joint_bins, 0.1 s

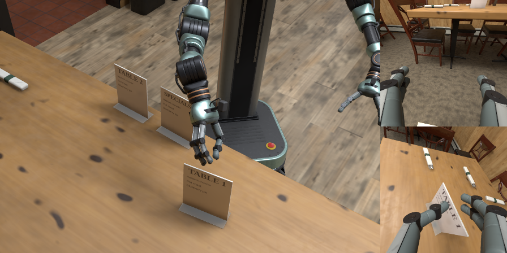R joints 54 17 55 31 -63 36, 812 -347 975, 75 17 -63, 50 -77 39, 23, tips 0 1 140, 12 41 147, -12 41 147. L joints -23 36 95 102 -31 6, 451 309 713, 71 -53 -47, -61 -79 -5, 126, tips 0 75 145, 12 -74 147, -12 -74 147. Torso joints 650. Camera 1600 -573 1858, -71 14 -69, 17 99 3

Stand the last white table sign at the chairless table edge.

129 128 123 129 131 126 46 128 128 128 128 128 128 128 128 128 128 128 128 128 128 128 255 128 128 128 128 128 128 128 128 128 128
